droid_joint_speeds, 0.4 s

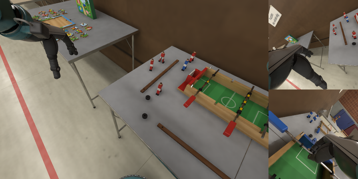R joints 83 53 -88 50 62 -100 129, 483 -590 82, -1 1 -100, -66 -75 0, 1, tips 16 39 125, 21 55 126, 4 55 125. L joints 86 59 -49 131 70 -103 61, 448 244 319, -3 0 -100, -100 0 3, 96, tips 15 12 123, 21 -106 124, 4 -106 125. Torso joints 268. Base. Camera 160 6 557, 63 5 -77, 8 -100 0

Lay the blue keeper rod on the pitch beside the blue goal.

[-0.03, -0.02, 0.00, -0.04, 0.00, 0.04, 0.00, 1.00, 0.000, 0.000, 0.000, 0.000, 0.000, 0.000, 0.000, 0.000, 0.000, 0.00, 0.00, 0.00, 0.00, 0.00, 0.00, 0.00, 0.00, 0.000, 0.000, 0.000, 0.000, 0.000, 0.000, 0.000, 0.000, 0.000, 0.000, 0.000, 0.000, 0.000]
